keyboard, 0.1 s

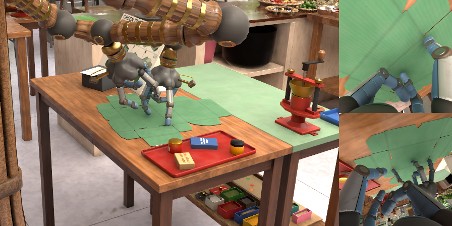R -76 588 1639, 40 84 36, 40 -52 76, 85, tips 0 -45 179, -26 0 113, 0 60 179, -60 0 179. L -21 707 1794, -19 98 -8, 40 1 -92, 195, tips 0 111 178, -26 0 114, -2 -111 179, -32 0 179. Base. Camera 724, 1 37 93, 100 -4 0

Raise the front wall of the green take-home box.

R> a18 f11 w6 i3 e5
